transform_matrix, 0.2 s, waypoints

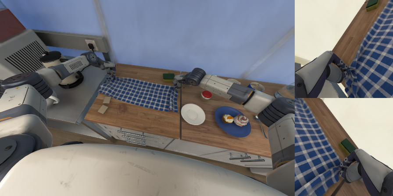R 619 -111 39, 0 0 -100, 91 41 0, 0, tips 16 30 124, 23 45 124, 6 43 123, -10 43 56, -22 42 51. L 668 390 37, -1 0 -100, -85 52 0, 0, tips 15 -33 125, 24 -46 124, 6 -49 125, -10 -43 56, -22 -42 51. Base. Camera 120 13 590, 56 10 -83, 17 -98 0
right matrix: -0.410 0.912 -0.005 0.619 0.912 0.410 0.001 -0.111 0.002 -0.004 -1.000 0.039; gripper: 0.000; thumb: 0.016 0.030 0.124; index: 0.023 0.045 0.124; middle: 0.006 0.043 0.123; ring: -0.010 0.043 0.056; little: -0.022 0.042 0.051
left matrix: -0.520 -0.854 -0.006 0.668 -0.854 0.520 -0.001 0.390 0.003 0.004 -1.000 0.037; gripper: 0.000; thumb: 0.015 -0.033 0.125; index: 0.024 -0.046 0.124; middle: 0.006 -0.049 0.125; ring: -0.010 -0.043 0.056; little: -0.022 -0.042 0.051
base: 0.000 0.000 0.000

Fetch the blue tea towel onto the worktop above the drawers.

right matrix: -0.410 0.912 0.000 0.638 0.912 0.410 0.002 -0.112 0.002 0.001 -1.000 0.026; thumb: 0.018 0.061 0.112; index: 0.018 0.032 0.117; middle: 0.004 0.032 0.117; ring: -0.010 0.044 0.056
left matrix: -0.519 -0.855 -0.001 0.688 -0.855 0.519 0.003 0.388 -0.002 0.002 -1.000 0.025; thumb: 0.020 -0.069 0.109; index: 0.018 -0.032 0.117; middle: 0.005 -0.035 0.116; little: -0.021 -0.042 0.051
